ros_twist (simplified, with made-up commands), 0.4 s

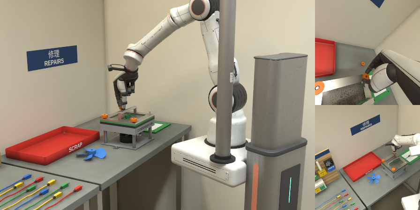R 653 85 153, 0 -1 -100, 96 -27 0, 8, tips 22 46 176, 22 90 177, 9 62 92, -14 58 81, -31 59 74. Base. Camera -953 1188 605, 75 -62 -23, -64 -77 0

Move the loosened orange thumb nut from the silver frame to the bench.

twist: {linear: {x: -0.001, y: 0.000, z: 0.002}, angular: {x: -0.01, y: 0.01, z: 0.65}}
gripper: {position: 0.000}
thumb: {thumb_x: 0.000, thumb_y: 0.000, thumb_z: 0.000}
index: {index_x: 0.000, index_y: 0.000, index_z: 0.000}
middle: {middle_x: 0.000, middle_y: 0.005, middle_z: -0.004}
ring: {ring_x: -0.002, ring_y: 0.004, ring_z: -0.003}
little: {little_x: 0.000, little_y: 0.000, little_z: 0.000}
cmd_vel: {linear: {x: 0.000, y: 0.000}, angular: {z: 0.000}}
